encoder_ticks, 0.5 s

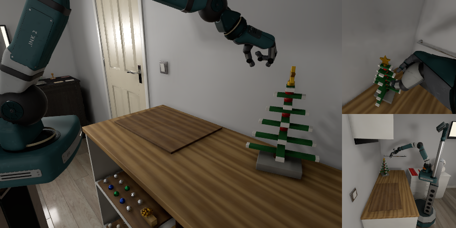R joints -1 22 87 21 48, 741 51 1222, 35 46 -82, 82 -58 2, 18, tips 15 24 125, 15 70 125, 7 43 74. Torso joints 678. Base. Camera 373 -594 1322, 12 93 -35, 99 -14 -4
2033,2300,3036,2284,2598,18,15,24,125,15,70,125,7,43,74,678,0,0,2048

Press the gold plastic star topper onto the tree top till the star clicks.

2034,2302,3031,2288,2598,18,15,24,124,15,71,125,6,43,74,678,0,0,2048
